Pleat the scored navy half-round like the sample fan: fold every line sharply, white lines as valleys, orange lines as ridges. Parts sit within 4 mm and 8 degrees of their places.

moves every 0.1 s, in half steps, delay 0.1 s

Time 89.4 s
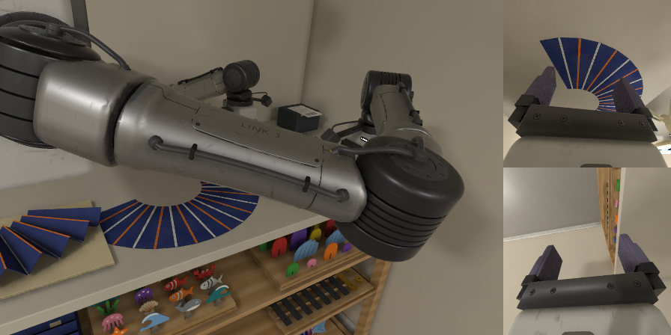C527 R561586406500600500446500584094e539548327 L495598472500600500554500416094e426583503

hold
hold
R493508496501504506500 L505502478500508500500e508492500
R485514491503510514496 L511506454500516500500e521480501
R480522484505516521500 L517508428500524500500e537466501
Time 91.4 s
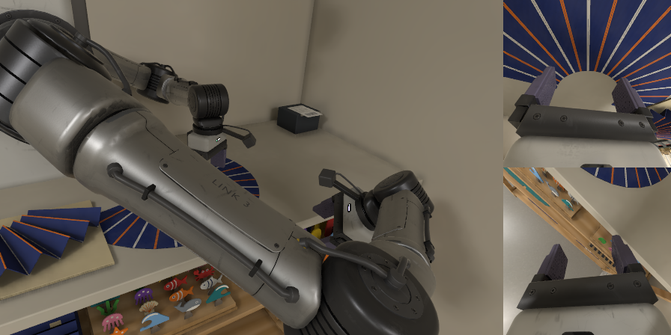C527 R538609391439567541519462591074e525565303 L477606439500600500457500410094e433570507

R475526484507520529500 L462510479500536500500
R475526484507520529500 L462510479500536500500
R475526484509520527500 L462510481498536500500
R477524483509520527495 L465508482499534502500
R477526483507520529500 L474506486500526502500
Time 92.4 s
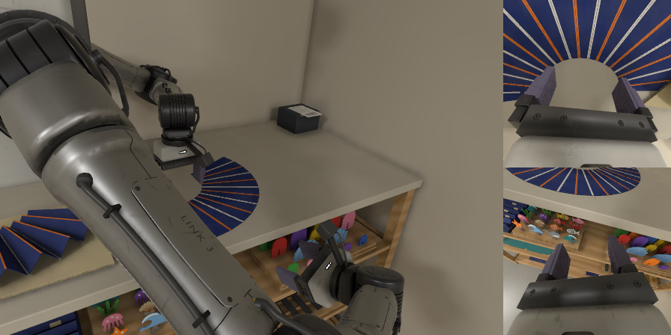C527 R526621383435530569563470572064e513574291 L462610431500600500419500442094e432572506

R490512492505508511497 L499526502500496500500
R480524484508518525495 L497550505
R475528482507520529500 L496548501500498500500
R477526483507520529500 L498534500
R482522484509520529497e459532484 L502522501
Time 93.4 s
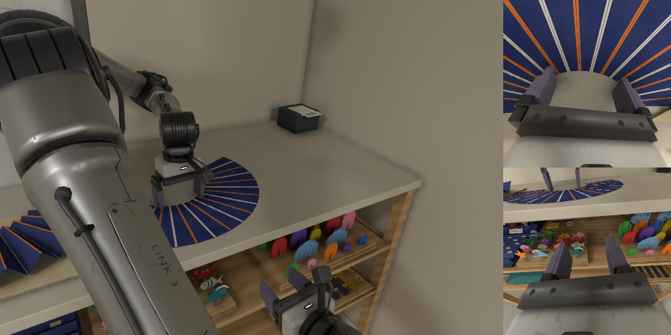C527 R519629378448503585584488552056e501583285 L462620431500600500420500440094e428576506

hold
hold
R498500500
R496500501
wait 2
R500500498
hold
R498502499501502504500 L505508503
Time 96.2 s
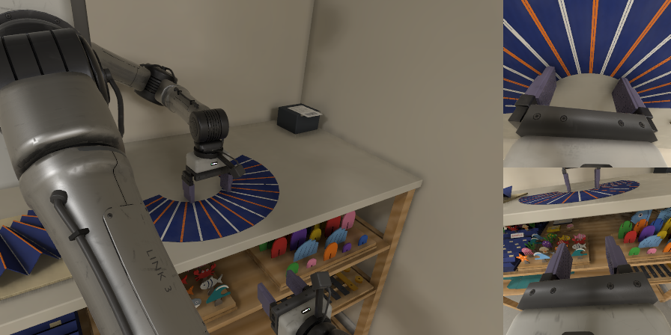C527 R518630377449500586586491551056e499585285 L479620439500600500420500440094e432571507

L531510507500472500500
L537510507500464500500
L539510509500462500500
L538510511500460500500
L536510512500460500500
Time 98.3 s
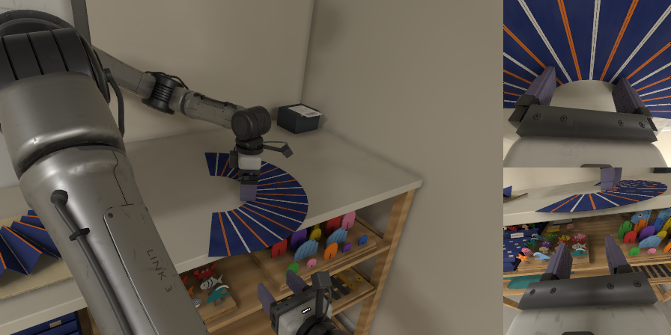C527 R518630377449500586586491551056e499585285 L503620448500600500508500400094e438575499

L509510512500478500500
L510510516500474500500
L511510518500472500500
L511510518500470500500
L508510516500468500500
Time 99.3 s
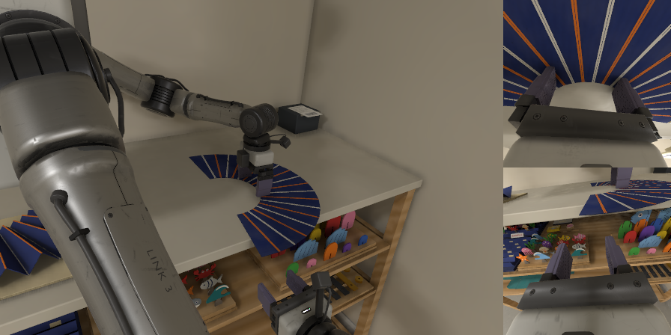C527 R519630377449500586586491551056e499585285 L507620454500600500548500412094e438577497

L500468498
L502462491500502500494
L504466474500522502500
L503474456501542506486
L506486441502554508500
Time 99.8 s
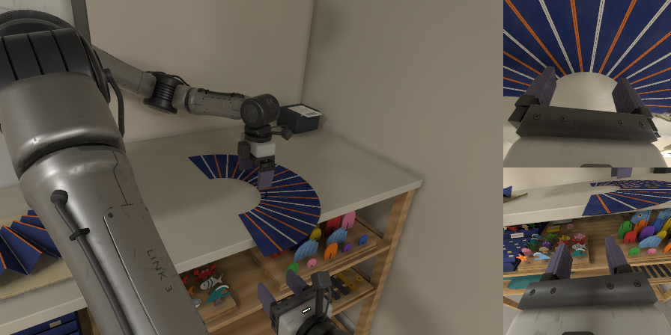C527 R518630377449500586586491551056e499585285 L508613452499600500543500410094e440574497

L506496433502560508485e545480466
L507500428502564508500
L506500426502566508492
L506500424502566508500
R499500502 L508502426502566508492
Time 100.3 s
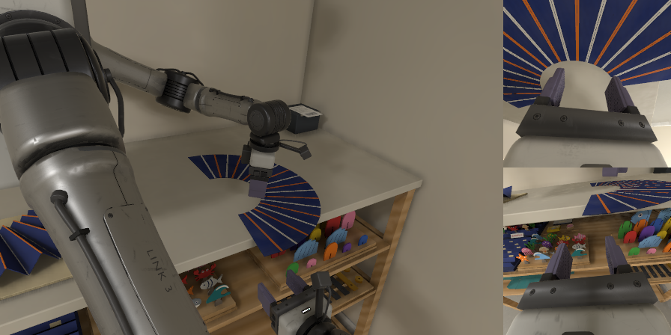C527 R518630377449500586586491551056e499585285 L509611434493600505487504401064e452570487

R494500516e491514506 L509502428502566508500
R487500530500498500500e485528516 L507500430502564508493
R479498549502494500500e484538527 L506500435502562508500
R478496559502492500500e490536533 L505500439502558508497
R481498548e497524528 L504498451501544506500
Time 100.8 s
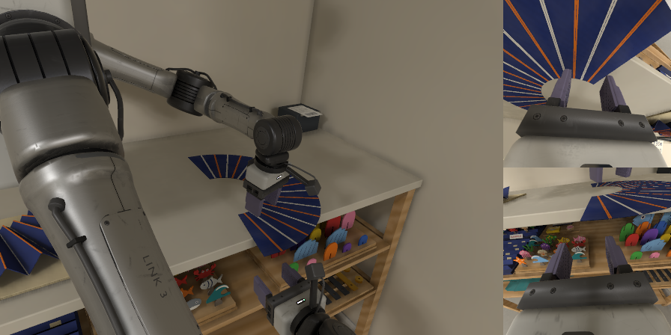C527 R516630383447500585585491552056e496590288 L511612414491599512432502427049e463565472

R489498530500498500500e500512516 L504500466499528504500
R495500514 L502500483499514502500
hold
L500500502
hold
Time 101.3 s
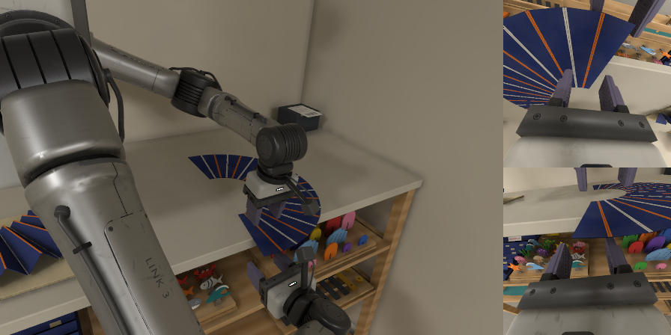C527 R513629391445500584583491554056e496594292 L512611406490598514416500446046e467563465

R500500498 L500504500
R499494496 L500520498
R499486494498502499500 L501538496
R499486496 L500540494500502498500
R500488498501500498500 L499530496
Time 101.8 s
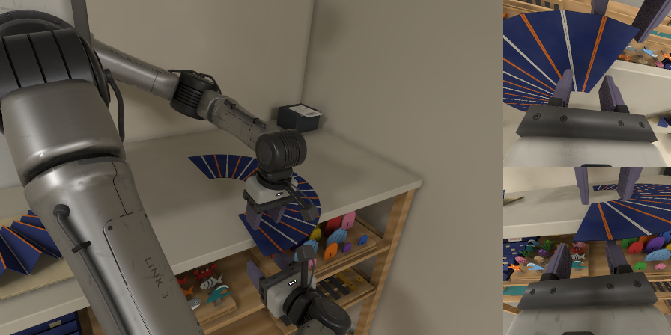C527 R513628390446500584584491554056e496592291 L512616406490598515416500445046e466565464

R502486501508500490500 L500514502
R505482503514500480503 L503504503500498500500
R507482504515498478500 L503504503
R507486504516496480503 L503508503502496501497
R510488506514496480500 L503510505502496501500
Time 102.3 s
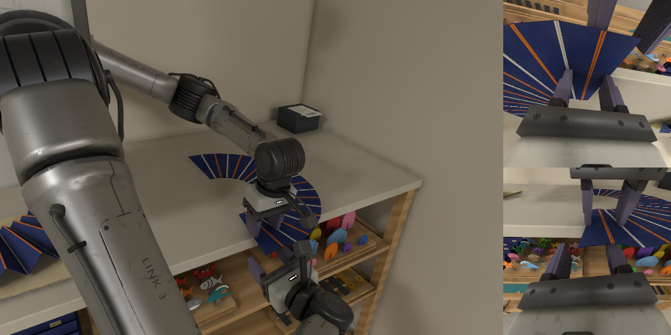C527 R513625390446501584582478553059e496592290 L512618406491599514416500446045e466567463

R508488506512496481500 L503510503500496500486
R508490506511496485500 L503510505500496500500
R508492506510496489500 L503510505500494502460
R510496508505494495500 L506512509502494501490
R512500507500492500497 L507514511502492501490
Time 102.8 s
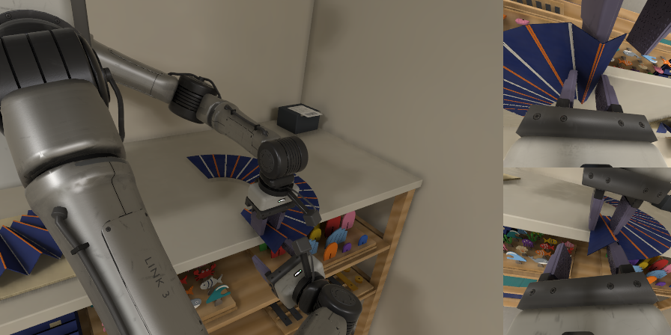C527 R516622392443501582575461553059e497593293 L514618406491599513418500442029e466566463

R510506508492490510500 L507514513502490501490
R510512508484492518496 L510514514502488500490
R508516508481496521500 L510514514502492500491
R500518506478500520500 L505514513504496501491
R492518500480500517500 L498512507504498501492
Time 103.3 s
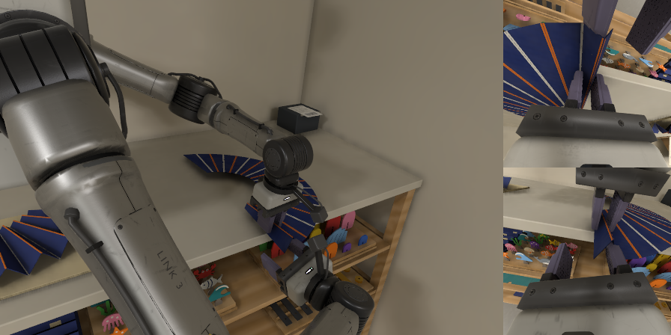C527 R519623393436498577574472561055e501594298 L516618407490599512422500437017e466566463

R488522501479502516500 L495512505502498500492
R488524503481502515500 L495512505500500500492
R488526503482502517500 L493512506500500500492
R486528503482502517500 L494514508500500500500
R486526503483502515500 L492516508
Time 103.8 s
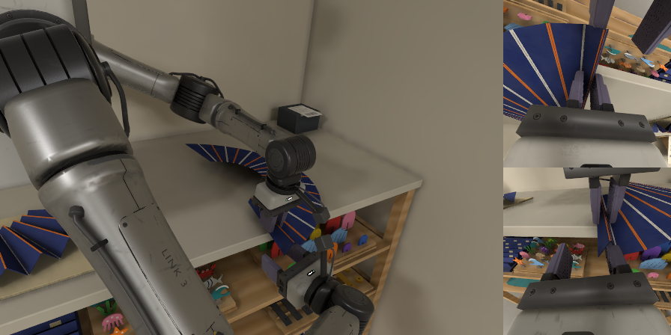C527 R519625392437498577577489563055e501593298 L517617407489598514422500437015e467566462

R486520503488502509500
L488520511
L490518509498502500500
R494502501
L489514507
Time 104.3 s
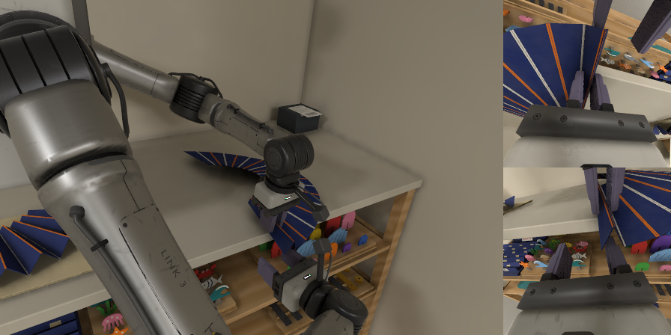C527 R518628393438500578578499562055e501594298 L517618407491599512422500438015e466566463

R492502500 L487514507
R494502501499502502500
R494502501 L487514507503502503500
R492502502500502500500
L485514506
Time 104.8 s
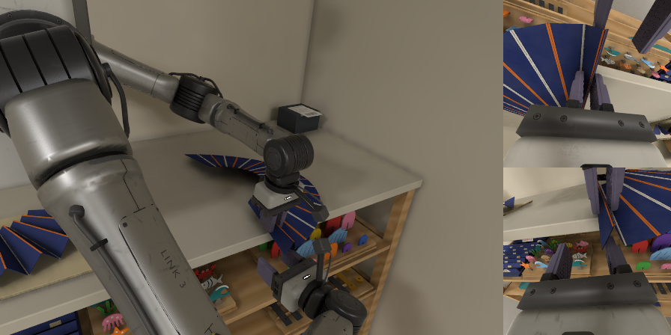C527 R517628392438500579579500562055e500594297 L517618407491599512421501438015e466566463

R492502500
L485514506503502505500
R492502500 L483514506
R490502502500502500500
R490502502 L483514506503502505500
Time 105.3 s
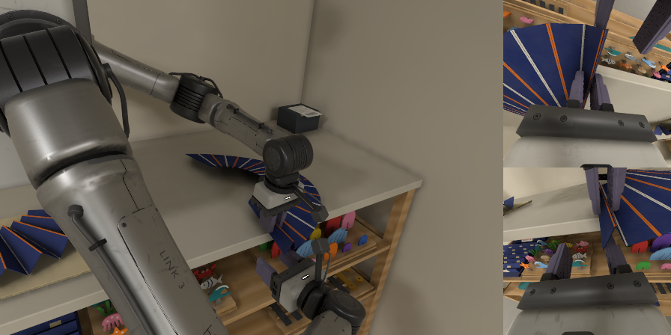C527 R517628392439501579579500561055e500593297 L516618407492599513421501439015e466566463

hold
R494502500 L483514506
R492502500500502502500
L483516506503502505500
R492502502
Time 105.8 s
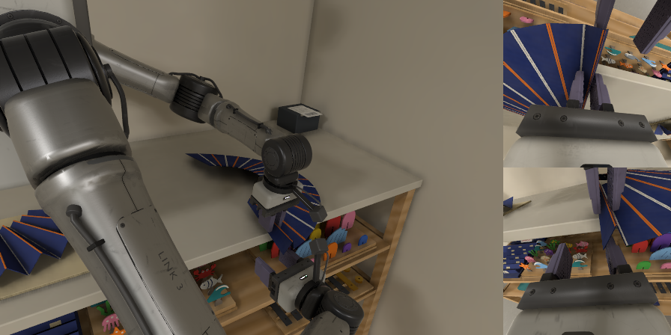C527 R516628392440501580580500560055e499593296 L516618407492599513421501439015e466566463

R492502502 L483516504501502506500
R490502500500502500500
L481516505503502505500
R490502500 L481516505503502505500
hold
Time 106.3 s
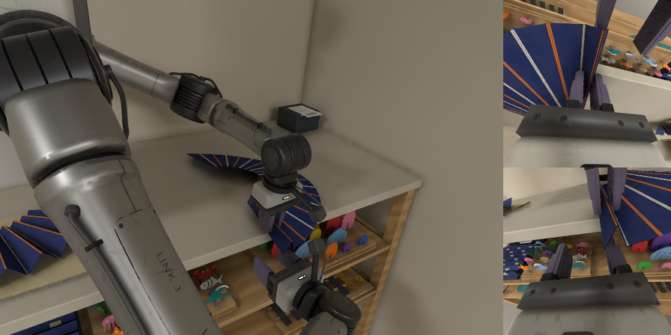C527 R516628392441501581581500559055e499593295 L516617407492599513420502440015e466566464

L481516505501502506500
R492502500500502500500
R490502500 L481516505503502505500
hold
hold
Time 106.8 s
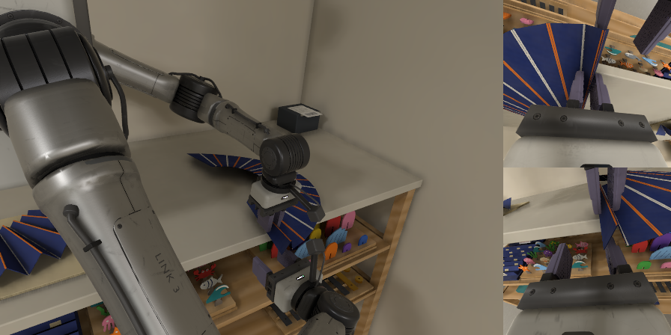C527 R515628392442501581581500558055e498593294 L515617407493599513419502441015e466567464

R492504500 L483516504502502508500
R490504500500502502500
L481516505503502505500
hold
L483516504503502505500
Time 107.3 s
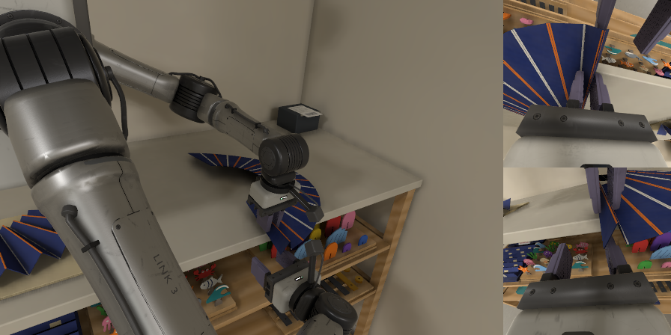C527 R515628392442500582582500558055e498594294 L515617407493599513419502442015e465567464

R490502500 L483516504501502506517
R490502500500502500500
L481516505504502507529
R492502500499500502500
R492504500 L483514504503502505531
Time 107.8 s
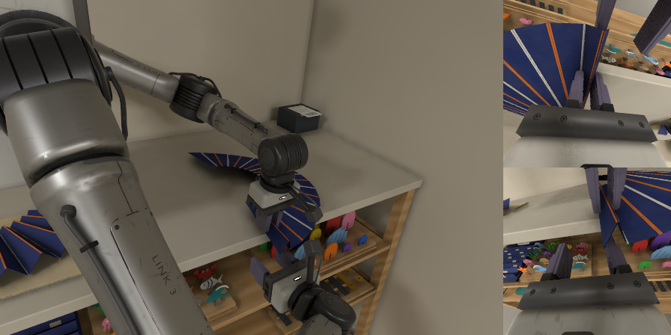C527 R514628392443500582582500557055e497593294 L514618408492599514418501442021e465567465

R492504500499502502500e500494494 L492500500501504504500
R493500496498506500500 L495488495500506502500
R490500494500506500500 L494474493500508500500
R491502496500506502500e481506490 L493468496e508478506
R509504510496500507500e493516514 L506474509500492500500
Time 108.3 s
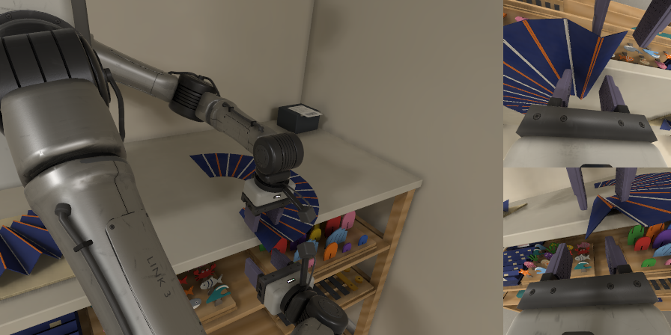C527 R511629391446500584584502554055e496592291 L511615407491599514416500446047e465566465

R531506523489492513500e516516541 L524480521500478500500
R545502530487488516500e534510553 L532486529500472500500
R545500530488486517500e541504556 L532492529500472500500
R542496529488486517500 L529498526500472500500
R537492526489488515500 L526502522500474500500
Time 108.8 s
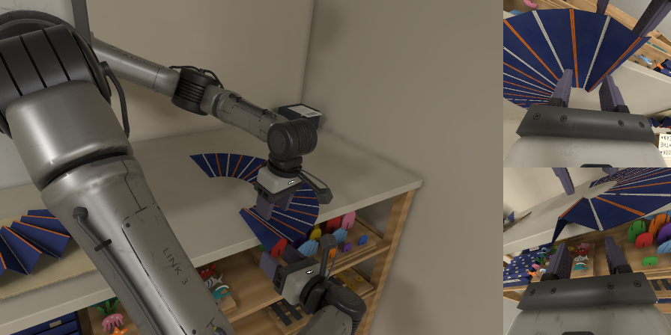C527 R519629397440501580579516559055e501595301 L517611412489599513427500432047e466563466

R525494516492494508500 L518502514500484500500
R508498506497498503500
hold
R498502499
hold
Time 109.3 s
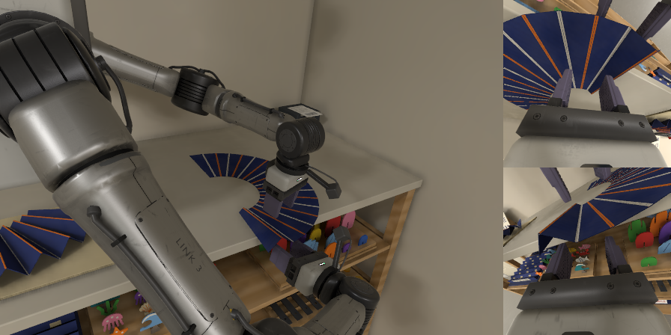C527 R524628400435500576574525563055e506595308 L520611415487599511436500423047e467563466

hold
hold
R500502500
R500502500
hold
hold
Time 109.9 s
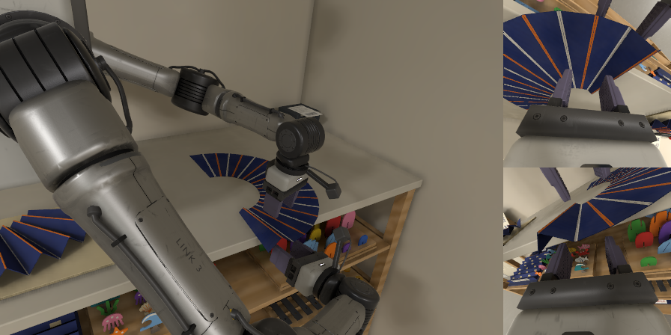C527 R524628400435500576574525563055e506595308 L521611415487599511436500423047e467563466

R503488503497498505500 L503518505500498500500
R506476507492498510497 L504536507500496502500
R503474505492498508500 L503538505
R500478500495498505500 L502530501500500500500
R500482500503500497500 L500518500
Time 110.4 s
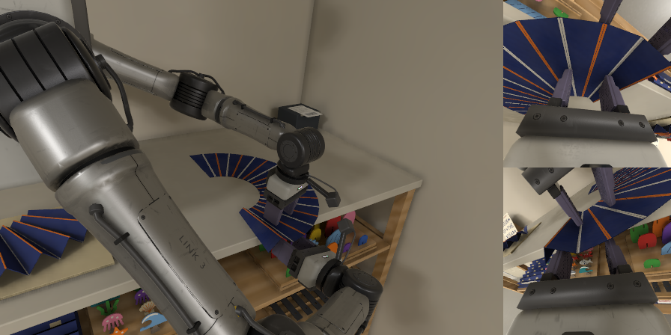C527 R525624401434500575572531562055e507594308 L521617416486598511437500422047e466565465

R502484501511500487500 L498506499500502500494
R503488503517500479488
R503488503523500476481 L497504495500502500487
R498490500523500478500 L495506495500504500500
R493492498520498481489 L495508497502506500490
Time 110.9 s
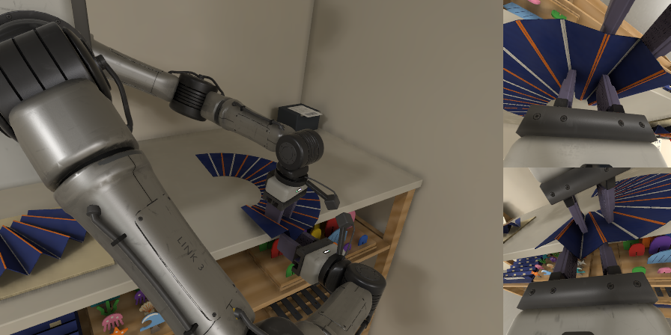C527 R526621402435501576575513565036e507593307 L521618415487599511436500424035e466566464

R493494496518498481500 L493506496505504497500
R491498496516498484490 L495506497510502491488
R493496498513498486500 L493504498512502491500
R491496498512498489490 L496506499512502491490
R494494500510498489490 L496504499512504489490
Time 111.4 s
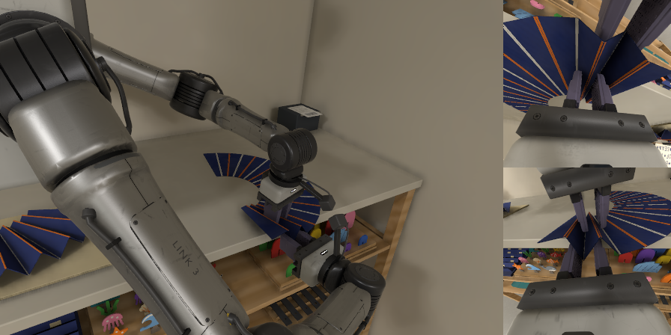C527 R526620401435500576576492565020e505595307 L519616413493598516431507428018e466565465

R491494498510498489491 L494504500514502488492
R491496496508500490492 L493500498512502491493
R490498494506500492492 L493500496512502491494
R493498496505500497493 L495500497509500494495
R493498496502502500493 L498500499503500497495
